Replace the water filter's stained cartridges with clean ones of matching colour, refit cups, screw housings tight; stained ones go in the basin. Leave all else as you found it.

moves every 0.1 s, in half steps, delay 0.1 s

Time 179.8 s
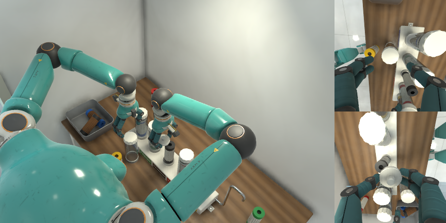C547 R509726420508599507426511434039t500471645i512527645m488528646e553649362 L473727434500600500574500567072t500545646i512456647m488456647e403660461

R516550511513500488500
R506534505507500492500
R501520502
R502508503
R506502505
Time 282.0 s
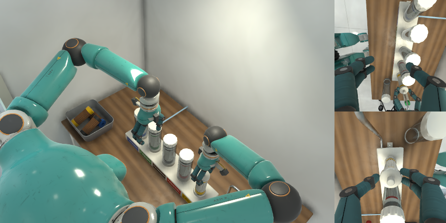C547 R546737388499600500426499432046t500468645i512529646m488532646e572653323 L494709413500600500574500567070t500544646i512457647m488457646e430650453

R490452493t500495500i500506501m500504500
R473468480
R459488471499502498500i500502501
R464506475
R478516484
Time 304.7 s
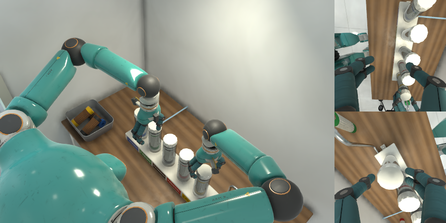C547 R546731389501600500406501467066t500458645i512540646m488541646e571649323 L494709413500600500574500567070t500544646i512457647m488457646e430649453

R500500500500386500500e502502499
R500498500500384497500
R500498500500384497500
R500500500500386500500
R500500500500384500500e500502497
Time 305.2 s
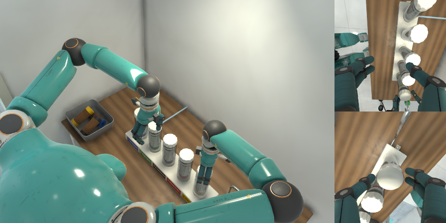C547 R546731389501600500485501401066t500458645i512540646m488541646e571650322 L494709413500600500574500567070t500544646i512457647m488457646e430650453

R500500500500384500500
R500500500500386500500
R499502498500386500500e502502499
R500500500502384499500
R500498500502384499500
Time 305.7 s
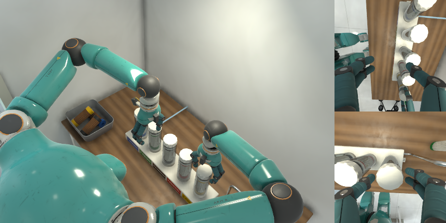C547 R546731388499600500581501441066t500458645i512540646m488541646e572652322 L494709413500600500574500567070t500544646i512457647m488457646e430650453

R500498500502386499500
R500500500500386500500e498502501
R500502500499386498500
R500500500502384499500
R500502500500384500500
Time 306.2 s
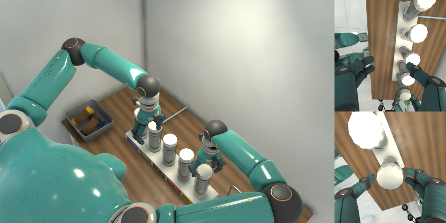C547 R546731389500600500590500544066t500458645i512540646m488541646e572653321 L494709413500600500574500567070t500544646i512457647m488457646e430649453

R500500500500384500500e501500502
R498500501500386500500
R500498500502388499500
R500498500502404499500
R500500500499428498500
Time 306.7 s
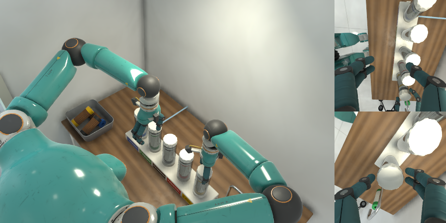C547 R546731389499600500505500600066t500458645i512540646m488541646e572654321 L494709413500600500574500567070t500544646i512457647m488457646e430649453

R500500500499458498500e498496504
hold
R500500500
hold
hold
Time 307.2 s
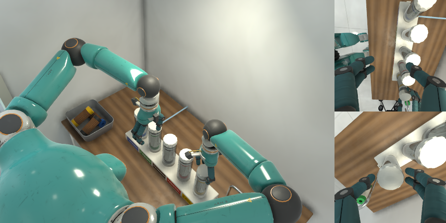C547 R545731388500600499479501598066t500458645i512540646m488541646e572654322 L494709413500600500574500567070t500544646i512457647m488457646e430649453

hold
R500498500501502502500t500509500i500491500m500492500
Rt500512500i500488500m500488500
R503498500503504500500t500512500m500488500
R503498500502506499500t500511498i500492499m500492499
R501500502500512500500t500527491i500481495m500481495
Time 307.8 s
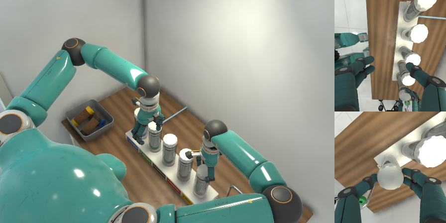C547 R546731389499600500481500598050t500465645i512533647m488533647e572654321 L494709413500600500574500567070t500544646i512457647m488457646e430649453

R501500502500522500500t500541481i500468489m500469489
R501498502500542500500t500543479i500466487m500467488
R501498502500564500500t500543479i500464487m500465488
R501498502500588500500t500542480i500465487m500466488e500492503
R501498502500606500500t500541482i500466489m500467489
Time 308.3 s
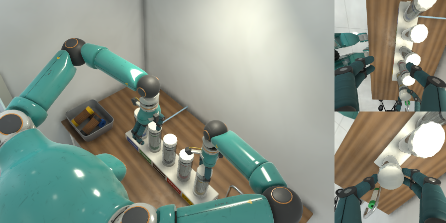C547 R546731388500600500513500599047t500468645i512532646m488532646e572654321 L494709413500600500574500567070t500544646i512457647m488457646e430649453

R502498503500614500500t500540482i500467489m500468489
R504498502500614500500i500468489m500469490
R504498502501614502500t500539483e497492502
R504498502501616502500m500470490
R504498502498618501500
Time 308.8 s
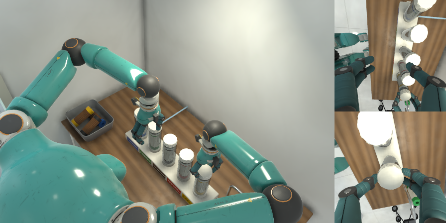C547 R545731389500600501592499540047t500468645i512531646m488531646e572653321 L494709413500600500574500567070t500544646i512457647m488457646e430650453

R504498502498616501500
R503498500500616500500e498492501
R503498500501616502500i500469490
R504498499501616502500
R504498499501616502500e497492500
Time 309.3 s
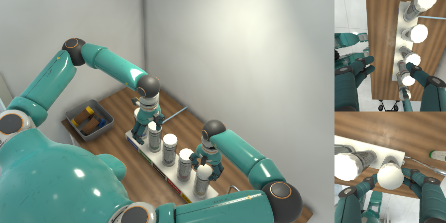C547 R545731389501600500578499438047t500468645i512531646m488531646e572652322 L494709413500600500574500567070t500544646i512457647m488457646e430650453

R504498499500616500500
R504500499501616502500
R504498499501616502500
R504498499501616502500e499490498
R503498500500614500500t500538484
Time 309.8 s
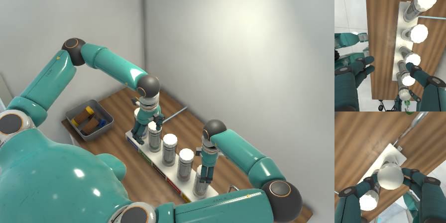C547 R546731389500600499481499402047t500468645i512531646m488531646e571651323 L494709413500600500574500567070t500544646i512457647m488457646e430649453

R502498499500616500500
R502498499502616499500
R502498499502616499500e498492497
R503498500500614500500
R503500500500614500500
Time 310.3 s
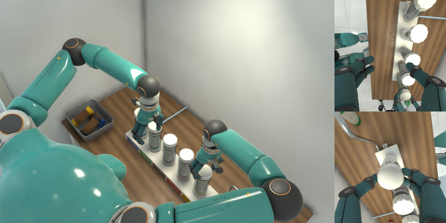C547 R546731389500600499404500471047t500468645i512531646m488531646e571649323 L494709413500600500574500567070t500544646i512457647m488457646e430649453

R503500500500614500500e497490500
R503498500500612500500
R501498502502596499500
R501498502502574499500
R501498502500542500500
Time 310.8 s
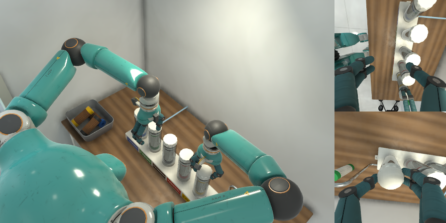C547 R546732389499600500425499567047t500468645i512532646m488532646e570648323 L494709413500600500574500567070t500544646i512457647m488457646e430649453

hold
hold
Rt500529490i500476493m500477494
R501498502500494500500t500510498i500492499m500492499
R500498500500490500500t500499500i500501500m500501500
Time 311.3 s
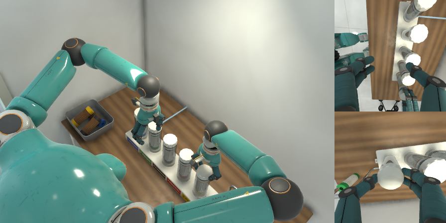C547 R546732388499600500439499579047t500468645i512532646m488532646e570648323 L494709413500600500574500567070t500544646i512457647m488457646e430649453

R500500500499484498500t500498500i500502500m500502500
R500500500500462497500t500497500i500503500m500503500
R500500500500436500500t500497500i500503500m500504500
R499500498500414500500t500492500i500508500m500507500e500500500
R500500500500400500500t500494500i500506500
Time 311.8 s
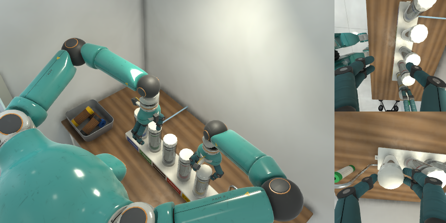C547 R546731388499600500418500558054t500464645i512535647m488535647e571649323 L494709413500600500574500567070t500544646i512457647m488457646e430649453

R500500500502394499500
R500500500502394499500
R500500500499392498500e501500502
R500500500499392498500t500500501
R498500501500394500500
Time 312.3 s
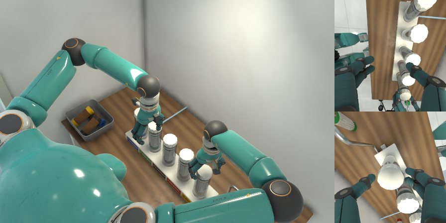C547 R546732388500600499407500464065t500458645i512541647m488541647e571649323 L494709413500600500574500567070t500544646i512457647m488457646e430649453

R500498500500394500500
R502500499500392500500e500498497
R500500500502396499500
R500498500502412499500
R499500498500432500500
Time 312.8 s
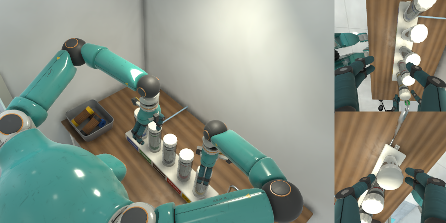C547 R546731389500600500480500402066t500458646i512541647m488541647e571650322 L494709413500600500574500567070t500544646i512457647m488457646e430649453

R500500500500462500500
R500500500500486500500
hold
hold
R498502501500502500500t500504500i500496500m500496500
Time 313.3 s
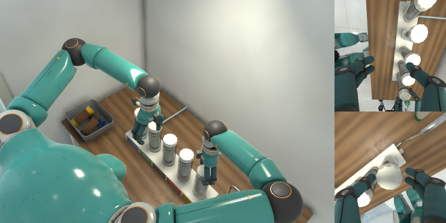C547 R546731388500600500514500401066t500458646i512541647m488541647e571651322 L494709413500600500574500567070t500544646i512457647m488457646e430649453

R500502503500504500500t500512500i500488500m500488500
R500502503500504500500m500488500
R500500503500506500500t500505499i500496500m500496500
R498500501500512500500t500518494i500488497m500487497
R498500501500522500500t500535486i500474492m500474492
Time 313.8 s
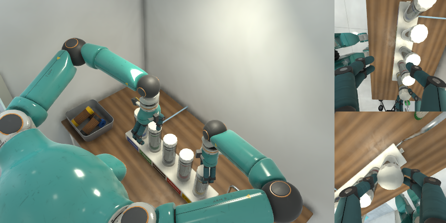C547 R546732389500600500510500401051t500466646i512533647m488533647e571651323 L494709413500600500574500567070t500544646i512457647m488457646e430649453

R500500500500542500500t500543479i500466488m500465488
R500500500500562500500t500541480m500467488
R499500498501576502500t500542479i500465487m500464487e497492500
R499500498501586502500t500541481i500465488m500465488
R497500500500590500500i500466488
